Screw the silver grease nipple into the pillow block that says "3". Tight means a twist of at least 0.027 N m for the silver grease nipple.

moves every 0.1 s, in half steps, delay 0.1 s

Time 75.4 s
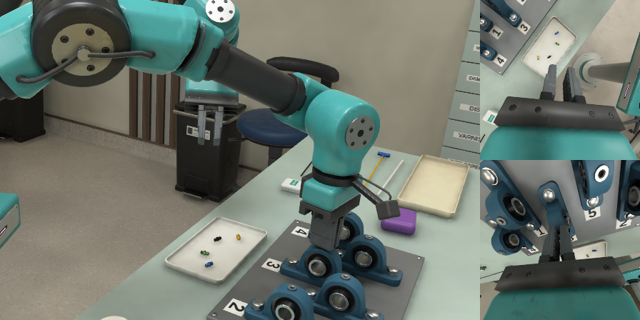C522 R541610440500600500423500436006 L492586481502578437400500496016

R500502500500602500500
R500502500499602498500
R500502500499604498500
R500502500500606500500
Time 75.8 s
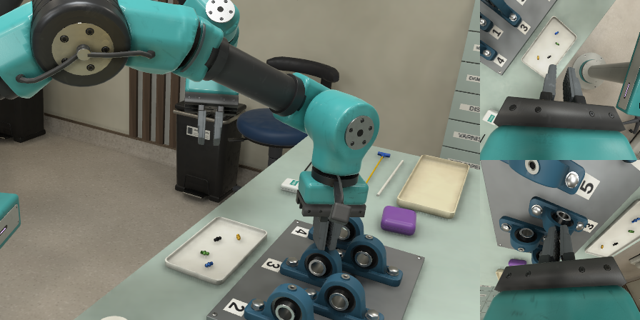C522 R541610440500600500400500507006 L492586481502578437400500496016

R500502500500592500500
R500502500498572501500
R500502500498554501500
R500500500500544500500
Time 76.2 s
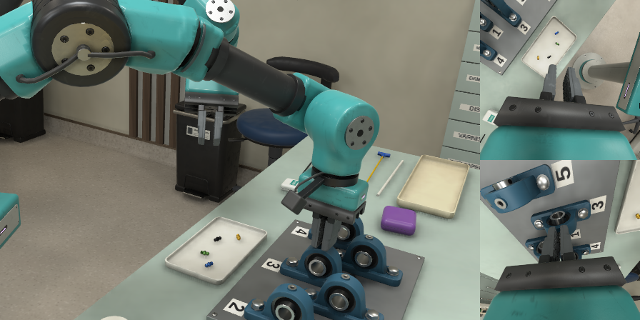C522 R541610440500600500420500560006 L492586481502578437400500496016

R500500500500528500500
hold
hold
R500500500500500500513
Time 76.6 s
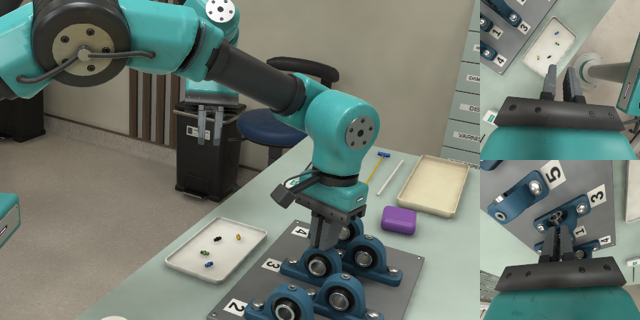C522 R541610440500600500428500569007 L492586481502578437400500496016

hold
hold
hold
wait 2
R500484500
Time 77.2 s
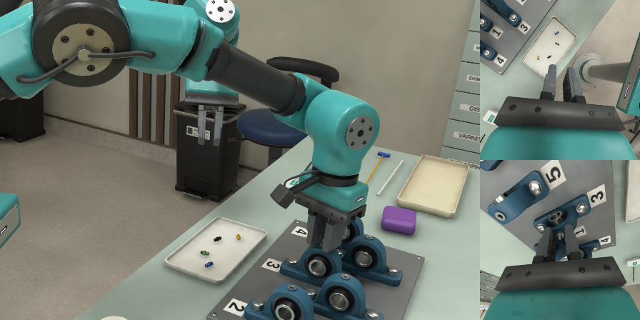C522 R541610440500600500428500569020 L492586481502578437400500496016

R498464501
R489444502
R481436503
R475444502
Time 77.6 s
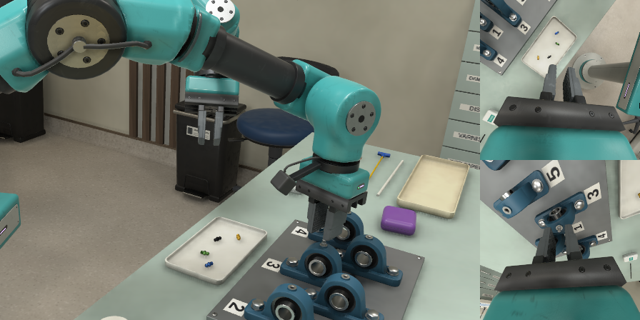C522 R539601440500600500428500569020 L492586481502578437400500496016

R473460503
R478474503
R482484502
hold
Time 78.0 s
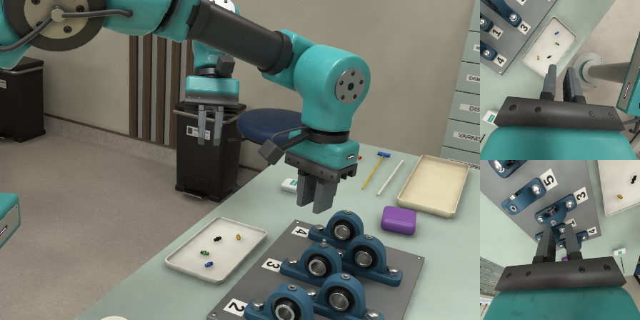C522 R534593441500600500428500569020 L492586481502578437400500496016

hold
R500500500
hold
hold
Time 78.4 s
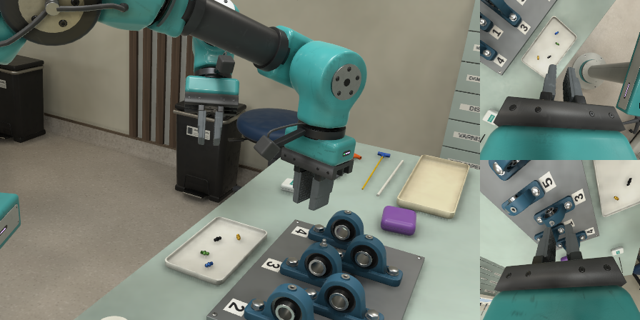C522 R533593441500600500428500569020 L492586481502578437400500496016

hold
hold
hold
hold
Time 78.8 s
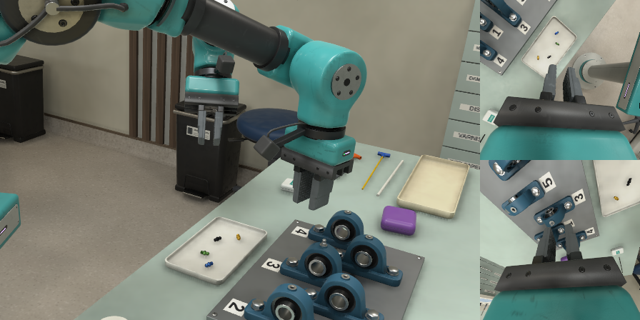C522 R533593441500600500428500569020 L492586481502578437400500496016

hold
hold
hold
hold
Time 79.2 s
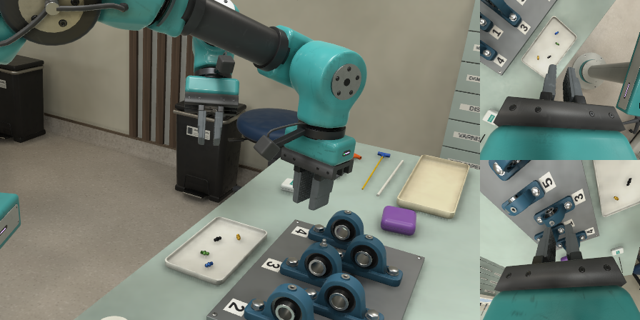C522 R533593441500600500428500569020 L492586481502578437400500496016

done
